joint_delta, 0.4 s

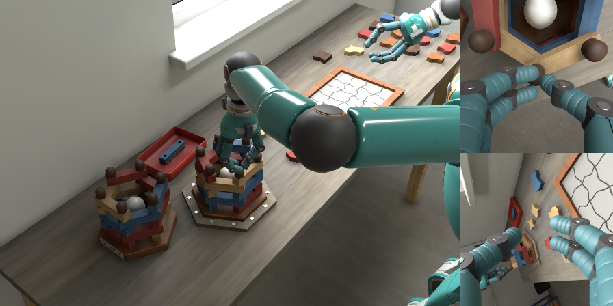R joints 93 87 -102 124 33 -5 -123, 486 -166 194, 55 66 -51, -33 -39 -86, 28, tips 0 -23 146, 12 22 147, -12 22 147. L joints 87 89 -83 101 -81 78 -83, 441 405 163, 1 2 -100, -39 -92 -2, 1, tips 0 12 145, 12 -6 142, -12 -6 142. Torso joints 478. Base. Camera -150 1027 924, 54 -54 -65, -71 -70 0

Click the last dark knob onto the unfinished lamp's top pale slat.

R508508499508501498499500t500500500i500500500m500500500 L523513519513522536508517t500509500i500485505m500485505 T499 B500500500
